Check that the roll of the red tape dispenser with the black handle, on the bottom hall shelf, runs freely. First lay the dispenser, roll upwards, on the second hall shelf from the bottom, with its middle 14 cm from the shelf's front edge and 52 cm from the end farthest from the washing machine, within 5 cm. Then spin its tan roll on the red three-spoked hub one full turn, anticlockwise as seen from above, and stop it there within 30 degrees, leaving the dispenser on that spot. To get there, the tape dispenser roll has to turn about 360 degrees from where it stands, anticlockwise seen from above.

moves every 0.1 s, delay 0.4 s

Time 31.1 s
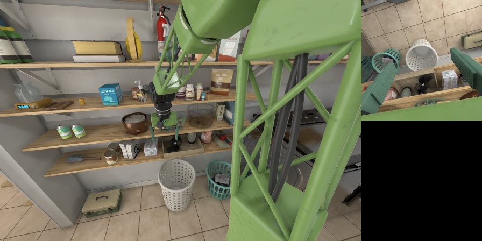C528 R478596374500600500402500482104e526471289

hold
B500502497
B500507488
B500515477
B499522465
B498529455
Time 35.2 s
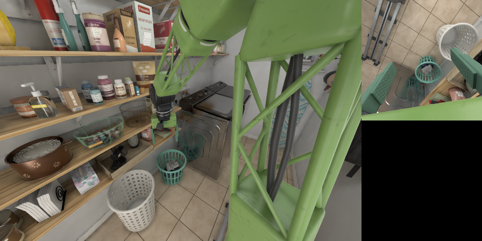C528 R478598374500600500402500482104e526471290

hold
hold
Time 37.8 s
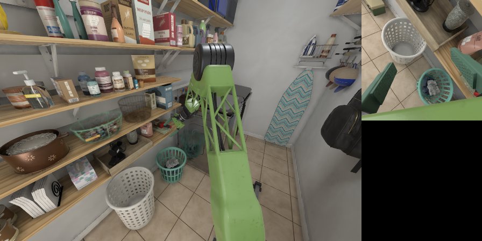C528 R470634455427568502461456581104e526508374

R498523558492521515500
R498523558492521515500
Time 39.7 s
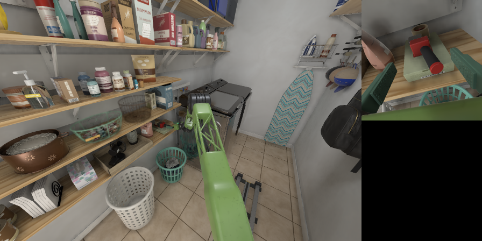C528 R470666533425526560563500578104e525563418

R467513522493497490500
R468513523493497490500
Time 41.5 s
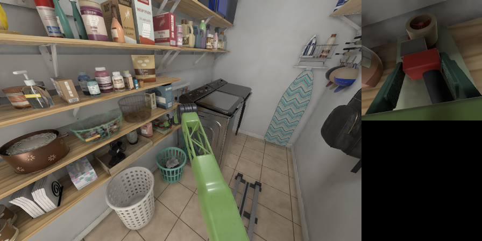C528 R444677551430550551558500581060e508581424

R500488500
R500489500500500501500
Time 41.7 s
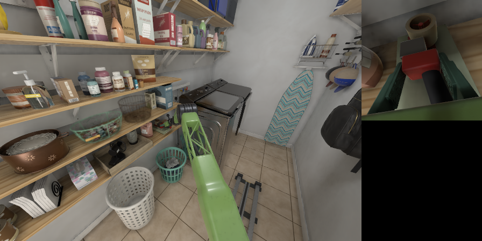C528 R444677551430550551558500581060e508581424

R500492500
hold
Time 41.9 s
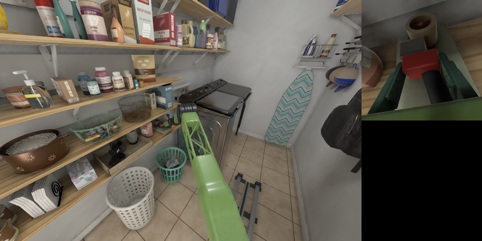C528 R444676551430550551558500581060e508581424

hold
hold
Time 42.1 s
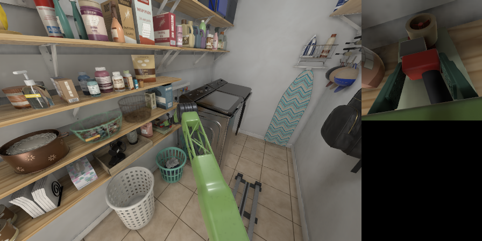C528 R444674551430551550558500581060e508580423

R507498495501500501500
R514498490
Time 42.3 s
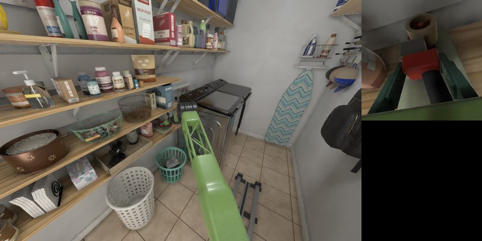C528 R444672551430551550558500581060e508579423

R524496484
R531497478
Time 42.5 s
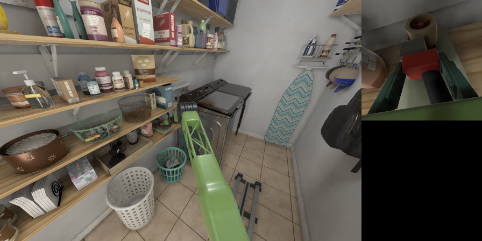C528 R444672551430550550558500581060e508579423

R539495471
R543493465500500500500
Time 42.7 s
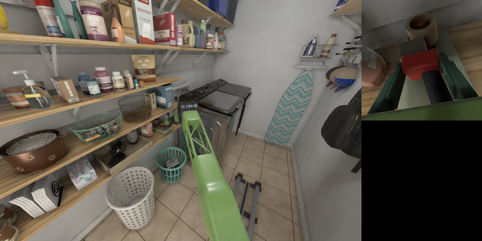C528 R446672549430550551558500581060e509578423

R543488461500502500500
R539484457500503500500
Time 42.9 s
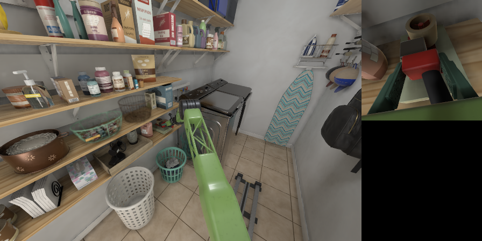C528 R452672545430550551559500581060e512573421

R536481454500504500500
R534480454499504500500
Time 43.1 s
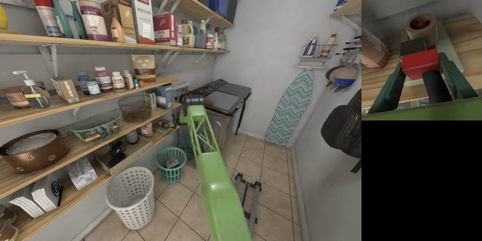C528 R461671538430550551559500581060e516567419

R532479454499504500500
R531478454500504500500
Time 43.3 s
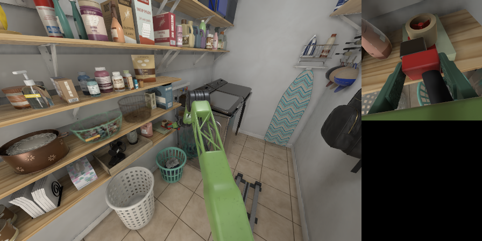C528 R470668529431549553560500580060e522558415

R525471455500503500500
R518463457500503501500
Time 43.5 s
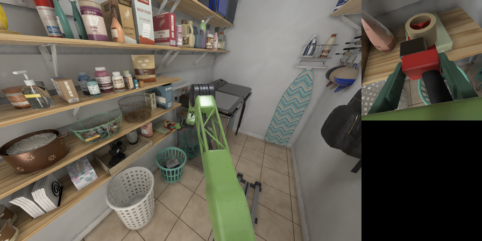C528 R478664519433550555563500577060e526548410

R506455462
R496449468
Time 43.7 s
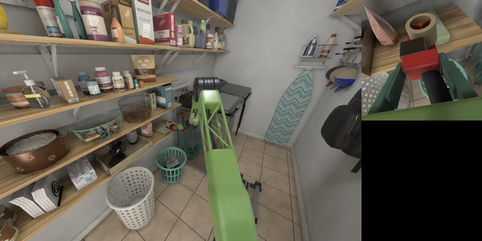C528 R485659509435550557566500575060e530539404

R488446473500500500500
R484445477
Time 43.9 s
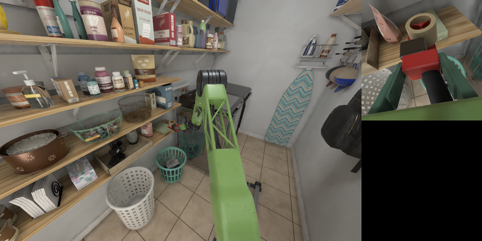C528 R490653499436550559568500574060e533529397

R483445478
R485447479
